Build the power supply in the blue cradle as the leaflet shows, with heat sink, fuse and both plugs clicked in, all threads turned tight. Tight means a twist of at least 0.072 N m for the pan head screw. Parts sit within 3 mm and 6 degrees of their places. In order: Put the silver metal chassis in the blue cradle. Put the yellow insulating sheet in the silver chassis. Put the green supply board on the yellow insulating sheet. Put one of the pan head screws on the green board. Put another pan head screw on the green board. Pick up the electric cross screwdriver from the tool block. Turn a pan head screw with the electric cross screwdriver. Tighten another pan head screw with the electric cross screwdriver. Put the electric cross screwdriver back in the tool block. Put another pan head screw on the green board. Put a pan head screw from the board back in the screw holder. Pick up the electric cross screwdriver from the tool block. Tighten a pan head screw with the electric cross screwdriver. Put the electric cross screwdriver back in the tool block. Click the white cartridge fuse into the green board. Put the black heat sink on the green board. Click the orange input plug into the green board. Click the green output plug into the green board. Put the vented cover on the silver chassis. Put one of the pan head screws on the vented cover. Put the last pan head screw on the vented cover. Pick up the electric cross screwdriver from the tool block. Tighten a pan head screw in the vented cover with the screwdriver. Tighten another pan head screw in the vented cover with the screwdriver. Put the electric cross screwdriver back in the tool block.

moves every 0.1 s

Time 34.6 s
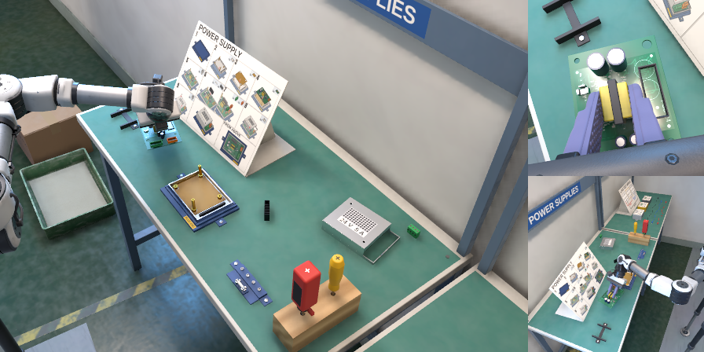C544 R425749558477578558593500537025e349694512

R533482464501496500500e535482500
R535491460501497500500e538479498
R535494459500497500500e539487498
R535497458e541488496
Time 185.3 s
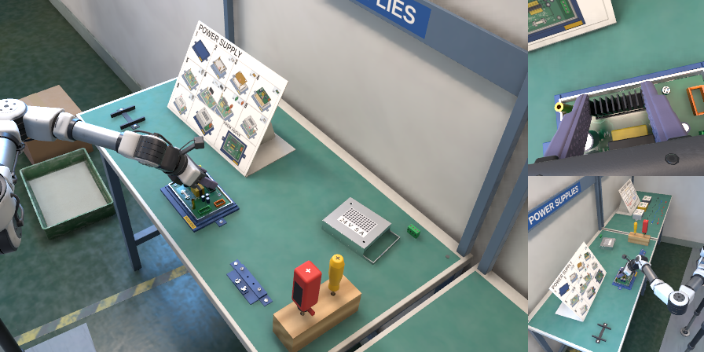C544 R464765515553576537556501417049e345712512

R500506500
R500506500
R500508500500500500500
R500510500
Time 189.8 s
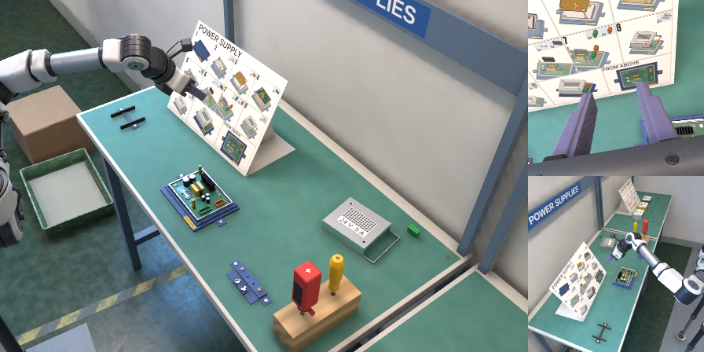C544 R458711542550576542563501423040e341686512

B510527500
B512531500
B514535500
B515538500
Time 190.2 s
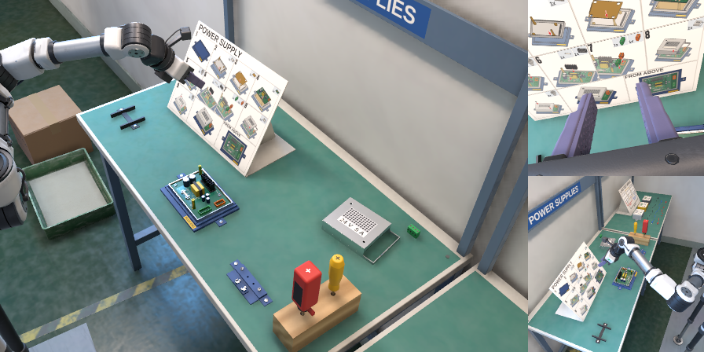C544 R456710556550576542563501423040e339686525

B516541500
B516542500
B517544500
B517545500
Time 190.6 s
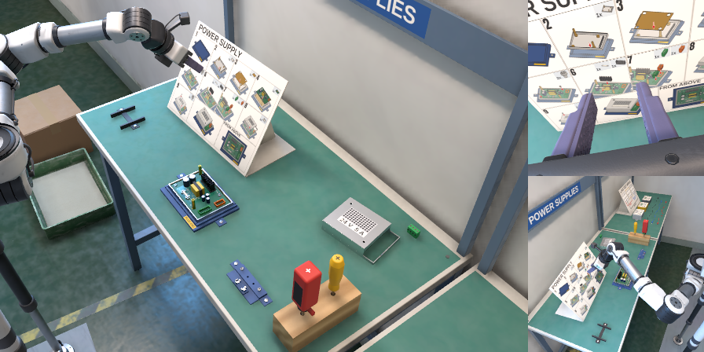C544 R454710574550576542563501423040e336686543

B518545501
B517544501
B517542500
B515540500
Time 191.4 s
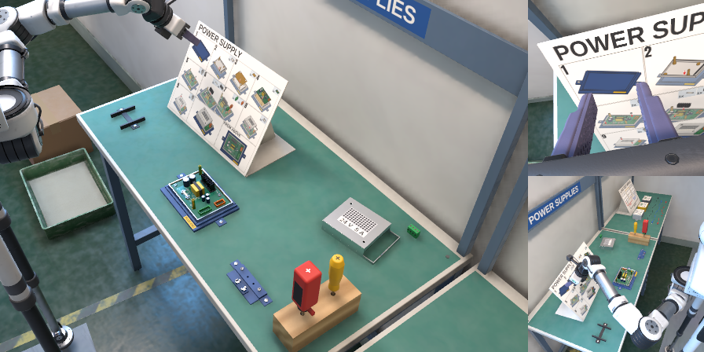C544 R449711608550576542563501423040e331686578

B508520500
B506515500
B504509500
B501504500
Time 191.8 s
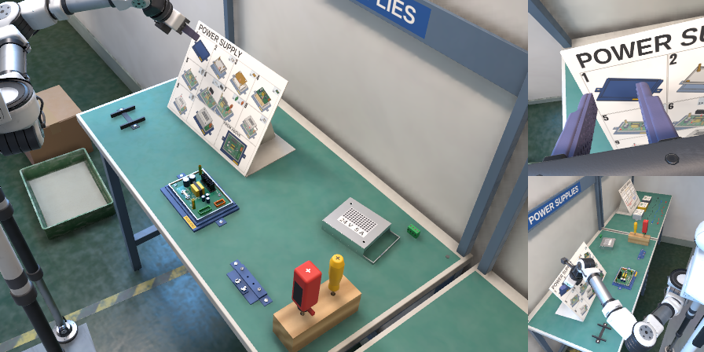C544 R448711614550576542563501423040e330686585

hold
hold
hold
hold
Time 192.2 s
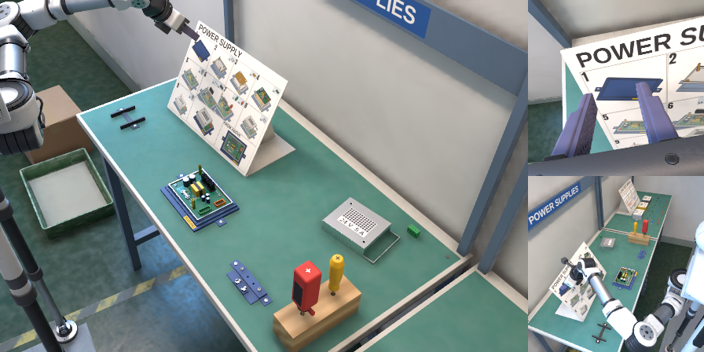C544 R448711614550576542563501423040e330686585

hold
hold
R498494509500499500500
R497487518499498500500
R494480527499497500500
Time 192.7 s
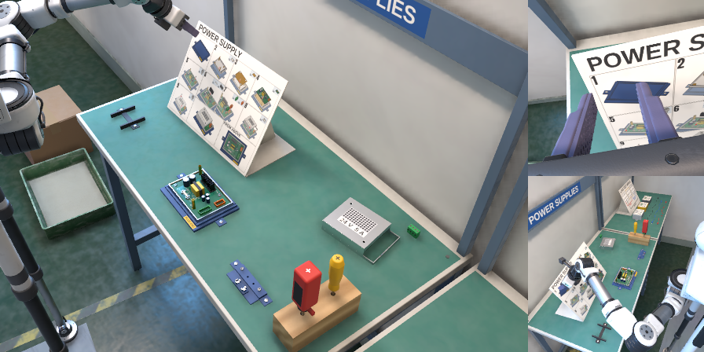C544 R447708617549576542564500424040e331685585

R493476533499496500500
R492473535500495500500
R492472533501496500500
R494477527501497500500
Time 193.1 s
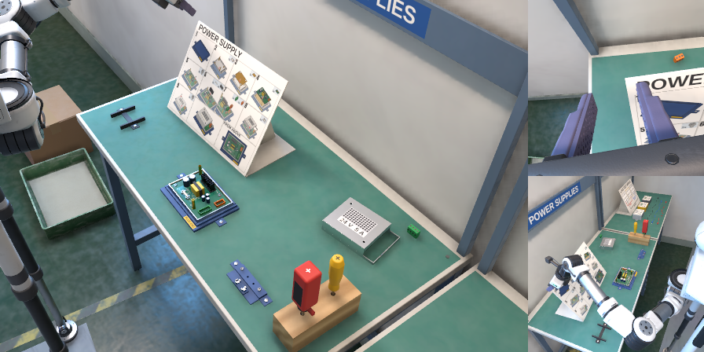C544 R444698631547576544569500427040e333682584

R496483520
R498491511
hold
hold
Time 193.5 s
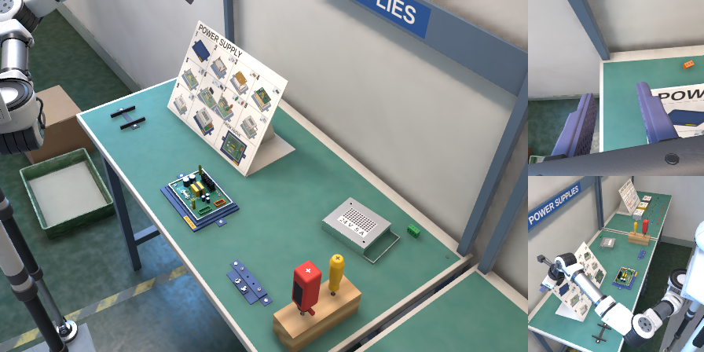C544 R443693636546576545570500428040e335680584

R500500500
R500499500
R500495500e500495500
R500487500e500487500
R500479500e500479500
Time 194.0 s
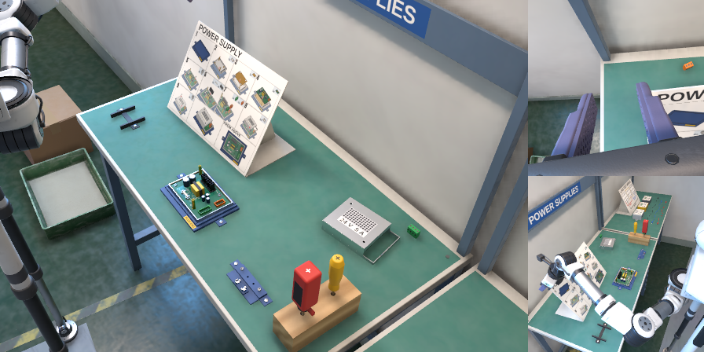C544 R443691636546576545570501428040e335678584

R500475500e500476500
R500476500e500476500
R500482500e499480500
R500490500
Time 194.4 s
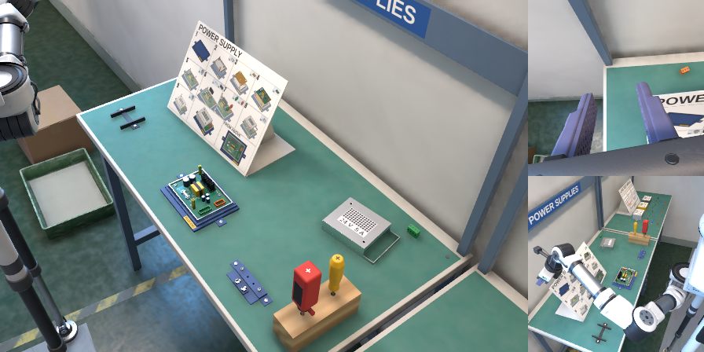C544 R443681636546576545570501428040e335668584

hold
hold
hold
hold
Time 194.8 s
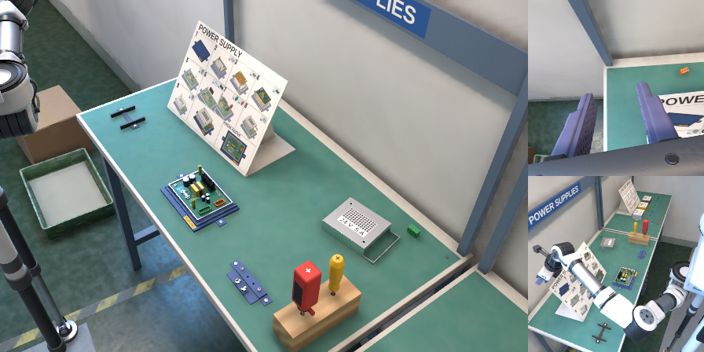C544 R443680636546576545570501428040e335668584

R499502497499505502497
R498505494497512504500
R497507493496516505500
R496507492496517505500
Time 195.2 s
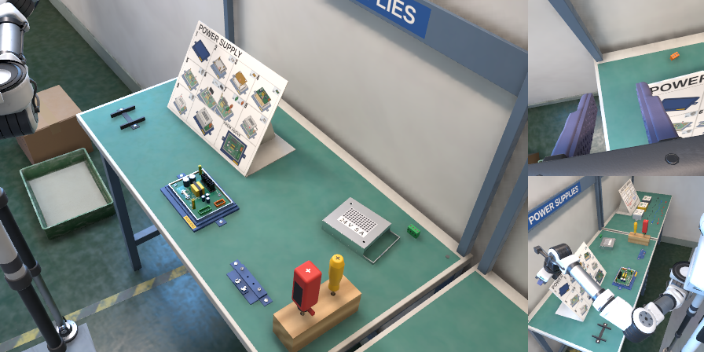C544 R442682634549580535557501418037e335670585

R496507491496518506500
R496508491496518506500
R496507491497518507500
R495508492497518507500
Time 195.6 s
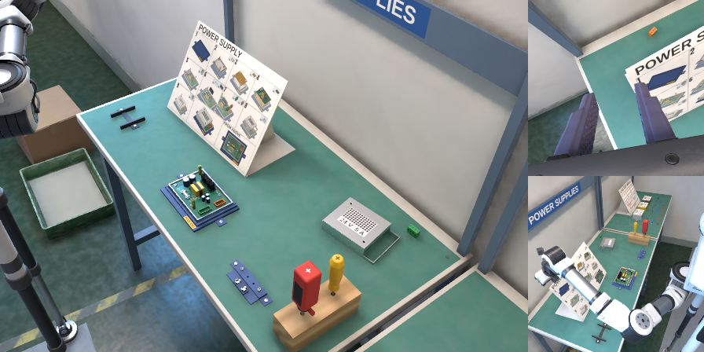C544 R440685630548586518534501406037e337673586

R495507492497518507500
R495507492498517507500
R495507492499517507500
R494507492499518508500
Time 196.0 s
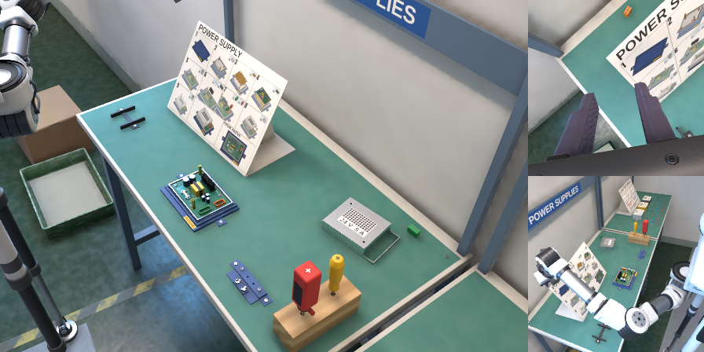C544 R438688627542591505509501400037e340674587

R494507493500518508500
R495507493500518507500
R494507493501518507500
R494507493501518507500
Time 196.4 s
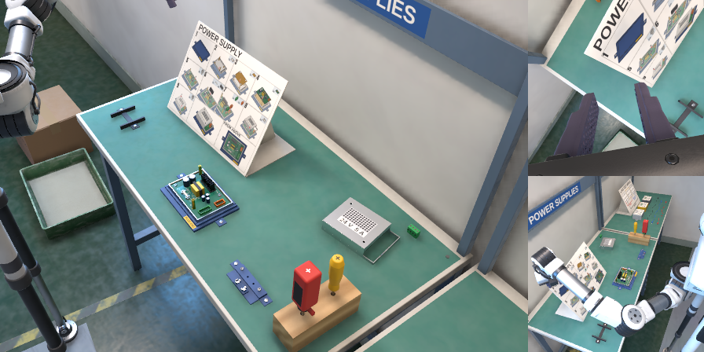C544 R436691624532595496483501401037e344674588

R494507493501517507500
R494507494502517507500
R494507494503518507500
R494506495503518507500e504492498
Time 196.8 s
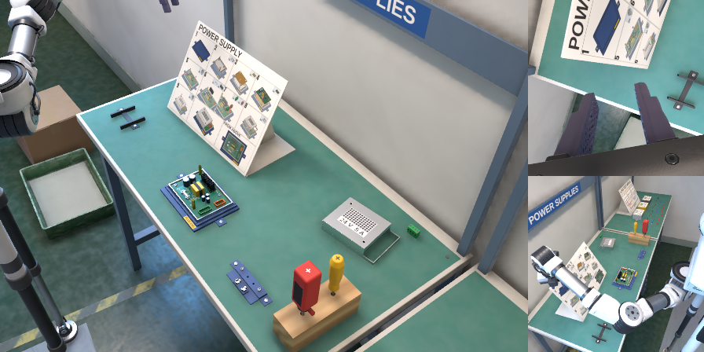C544 R433694622521597492459501409037e347674588

R494506495503517507500e503487497
R494506495504517507500e502489497
R494507495504518506500
R494507495504518506500
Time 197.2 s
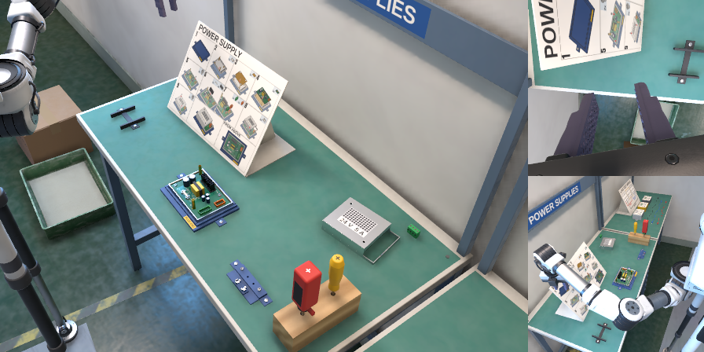C544 R431697620510599493437501422037e348670587

R494507495504518506500
R495506495505517505500
R495506496505516504500
R496505497504513503500
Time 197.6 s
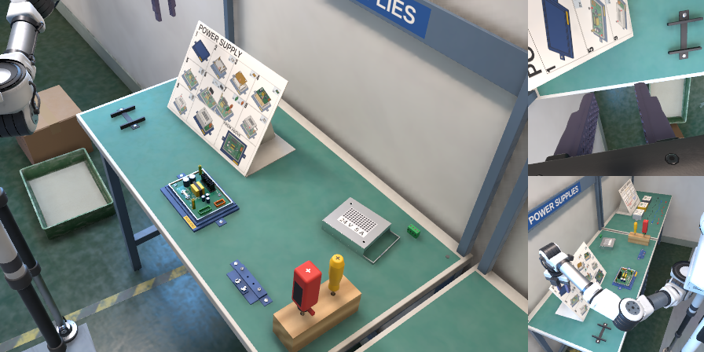C544 R429700618502600499420501439037e348670587

R497503498502508502500
R499501500501503501500
hold
hold
B501499500
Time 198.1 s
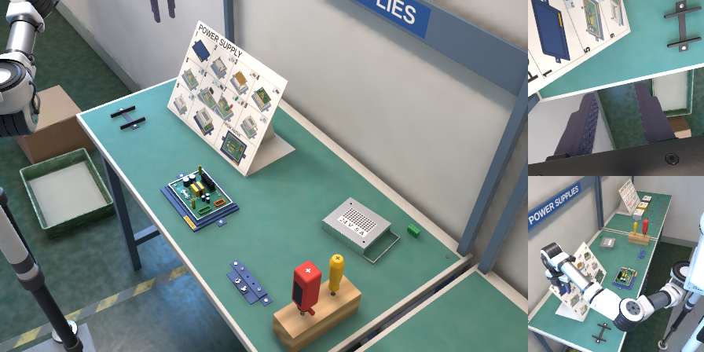C544 R428700618501600500418501443037e347670587

B506496500
B516489500
B528481500
B539473500
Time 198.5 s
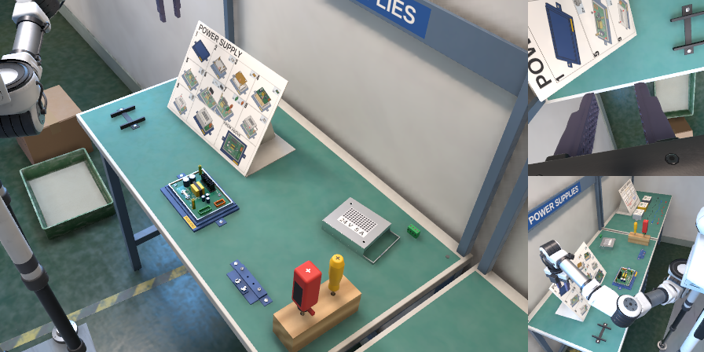C544 R435700617501600500418501443037e354670586

B547468500
B552465500
B554464500
B552465500
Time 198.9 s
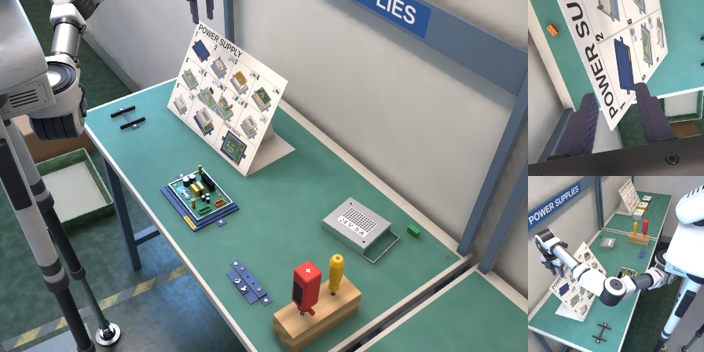C544 R460700615501600500418501443037e379670584

B547468500
B540472500
B531479500
B520487500
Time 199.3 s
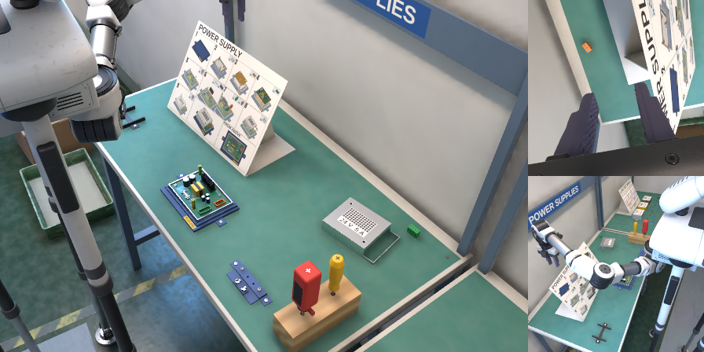C544 R481700613500600500418501443037e400670582

hold
hold
hold
hold
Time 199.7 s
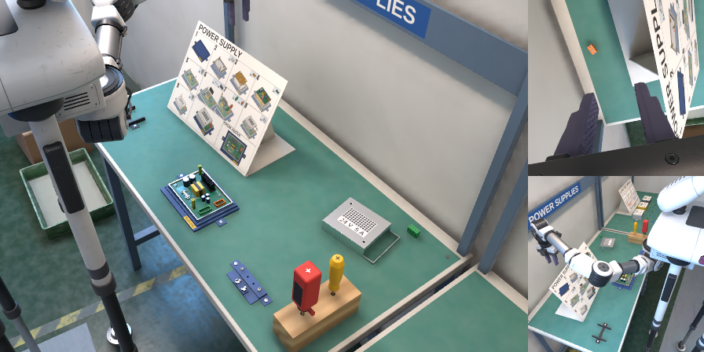C544 R483700613501600500418501443037e402670582

hold
hold
hold
R503511503
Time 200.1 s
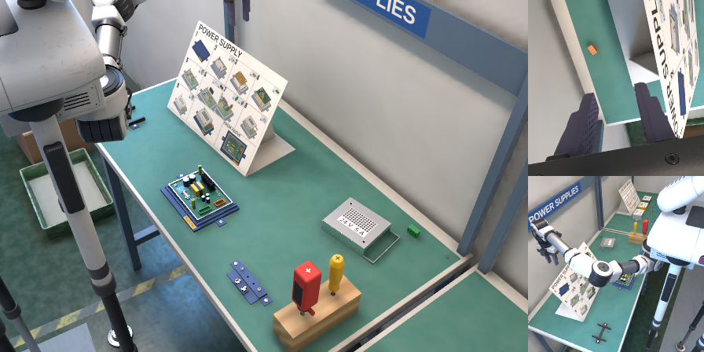C544 R483700613501600500418501443037e402670582

R506523505e503504502
R508532507e502502501
R508532508
R508531507500501500500
